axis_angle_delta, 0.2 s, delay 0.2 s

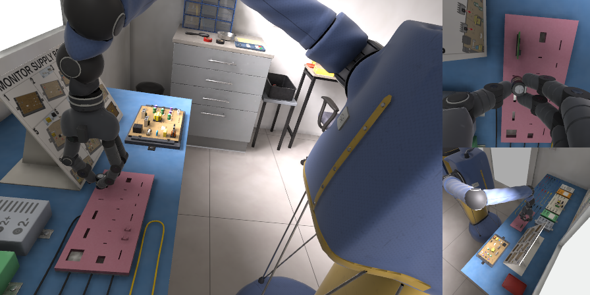R 691 100 87, -5 -1 -100, -99 -15 5, 9, tips 0 -16 176, 15 18 178, -15 12 177. Camera 427 577 531, 0 -84 -53, -98 -11 17

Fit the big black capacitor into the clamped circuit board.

position: -0.8 -8.0 2.2; rotation: -0.48 0.45 0.75 0.8; gripper: 0.0; thumb: 0.0 1.2 -0.5; index: 0.0 -1.1 -0.4; middle: 0.0 -0.7 -0.3
